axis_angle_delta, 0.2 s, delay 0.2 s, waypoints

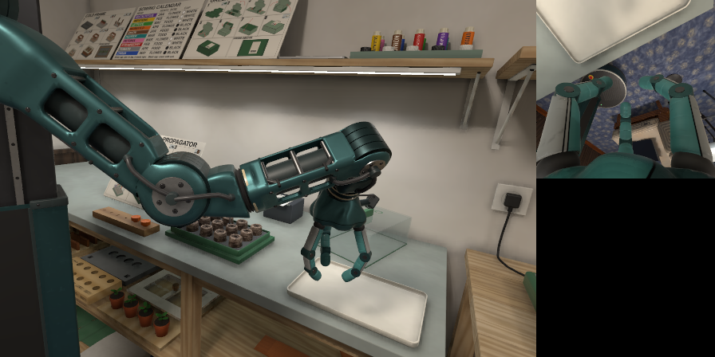R 314 469 135, 0 0 -100, 80 -60 0, 46, tips 0 -31 152, 27 16 152, -27 16 152. Base. Camera 615 38 421, -73 64 -24, 64 76 7

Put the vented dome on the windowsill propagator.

position: 0.1 0.0 0.0; rotation: -0.03 -0.15 0.99 0.6; gripper: 4.6; thumb: 0.0 0.0 0.0; index: 0.0 0.0 0.0; middle: 0.0 0.0 0.0
base: 0.9 0.0 1.4
